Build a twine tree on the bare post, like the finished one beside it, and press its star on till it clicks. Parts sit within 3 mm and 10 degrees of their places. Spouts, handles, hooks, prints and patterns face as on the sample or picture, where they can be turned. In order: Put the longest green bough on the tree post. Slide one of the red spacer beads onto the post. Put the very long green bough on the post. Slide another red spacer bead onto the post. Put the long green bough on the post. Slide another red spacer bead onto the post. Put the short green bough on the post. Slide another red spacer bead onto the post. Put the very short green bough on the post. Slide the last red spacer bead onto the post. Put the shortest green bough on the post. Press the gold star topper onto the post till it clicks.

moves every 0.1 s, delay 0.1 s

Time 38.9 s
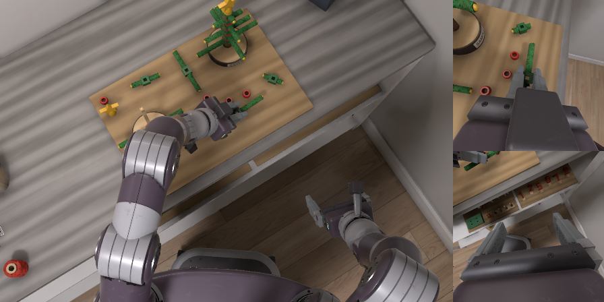C578 R565805290483580557595499530094e564693240 L512825346559568544559500419022e471727291

L480465491500482500500
L480468492500481500500
L480471493499481500500
L480472493499481500500
L480471494500481501500
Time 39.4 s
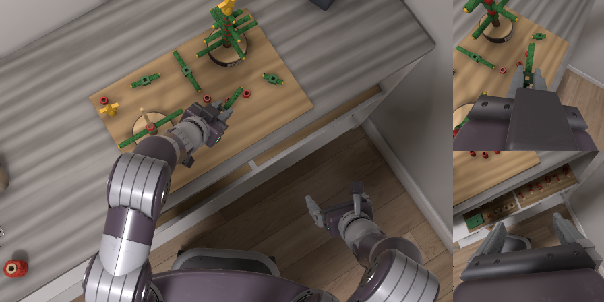C578 R565805290483580557595499530094e564693240 L502809342542568560582499443022e470710278

L479472494500481501500
L478472494500480500500
L478473494500480500500
L477474494500481501500
L476474495500481501500
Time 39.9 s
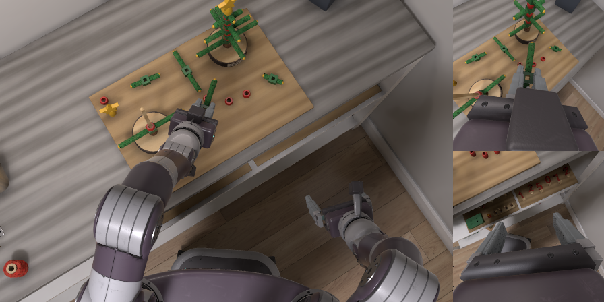C578 R565805290483580557595499530094e564693240 L491794339519568571597500475022e469699263

L475475495500480500500
L473476496500480500500
L472477496500481501500
L471479496500480501500
L468481496500480500500
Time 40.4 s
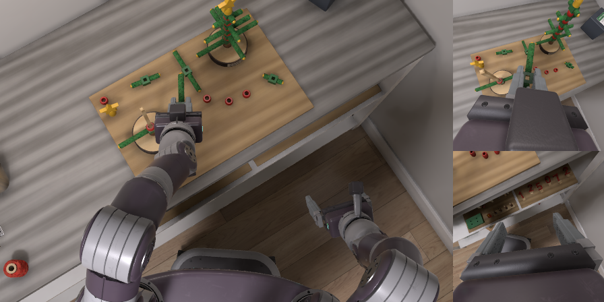C578 R565805290483580557595499530094e564693240 L477782337494568573600500509022e467690254

L464482495500480500500
L460484495500483501500
L458488495500487501500
L464492496500491501500
L474496498
